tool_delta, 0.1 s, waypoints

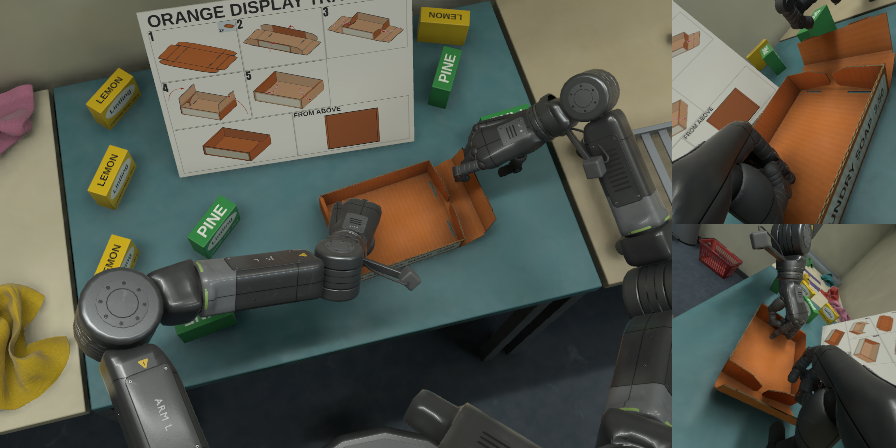R 244 1068 505, -13 99 -3, -97 -13 -23, 31, tips 16 15 108, 16 79 109, 6 44 74, -10 40 66, -21 39 60. L 55 1145 430, 3 99 10, -26 11 -96, 0, tips 21 -44 81, 17 -47 124, 6 -43 74, -10 -40 66, -22 -39 60. Base. Camera 1939, 1 93 37, 100 -1 0

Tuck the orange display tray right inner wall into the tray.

R497471492499500497501t500500501i500500500m500500499l501500499 L500504517497499501501t501499501i497480504m500500500r500501500l500500500 B500500500
